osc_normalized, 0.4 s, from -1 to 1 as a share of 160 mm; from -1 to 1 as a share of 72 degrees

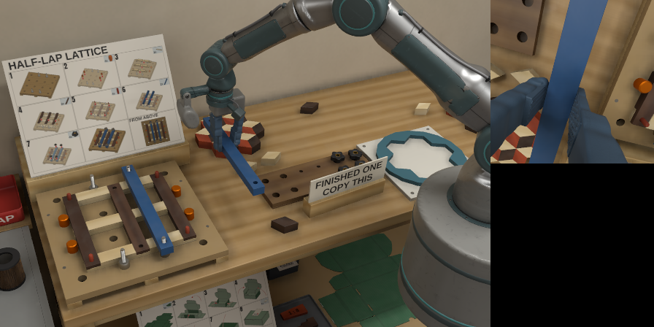R 526 439 142, 0 0 -100, 0 100 0, 29. Base. Camera -686 938 1077, 72 -34 -60, -41 -91 2

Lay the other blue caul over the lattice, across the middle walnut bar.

[0.001, 0.004, 0.001, 0.000, 0.000, 0.000, 1.00, -0.055, 0.594, 0.000]
